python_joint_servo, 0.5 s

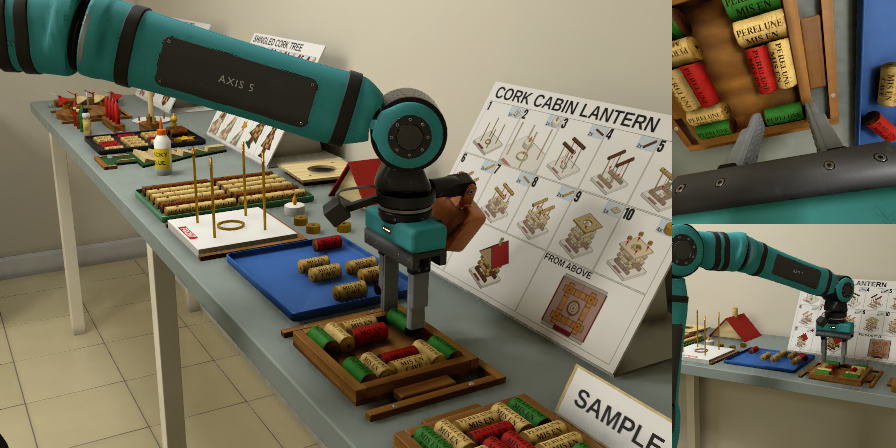R joints 32 2 105 0 73 -29, 574 -323 34, 0 0 -100, 6 100 0, 50. Camera 49 -1037 431, 49 81 -31, 86 -52 0
arm.servo_j([0.563, 0.033, 1.826, 0.003, 1.278, -0.499])
arm.gripper.move(0.050)

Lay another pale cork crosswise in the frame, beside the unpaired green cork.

arm.servo_j([0.553, 0.026, 1.793, 0.003, 1.321, -0.429])
